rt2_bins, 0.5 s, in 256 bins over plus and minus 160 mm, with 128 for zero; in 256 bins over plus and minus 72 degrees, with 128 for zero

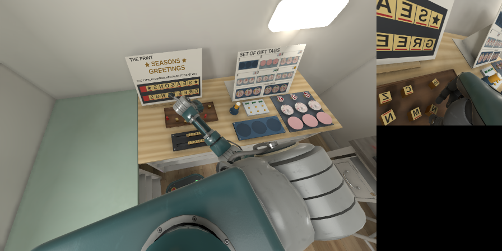R 496 -199 843, 1 1 -100, 46 -89 -1, 10, tips 15 29 125, 15 65 126, 6 43 74, -10 40 66, -22 39 59. Base. Head -20 64. Camera 111 -24 1521, 41 -15 -90, -34 -94 0

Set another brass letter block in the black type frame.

0 129 127 119 128 128 130 255 129 132 127 129 122 127 128 128 128 128 128 128 128 128 128 128 128 128 128 128
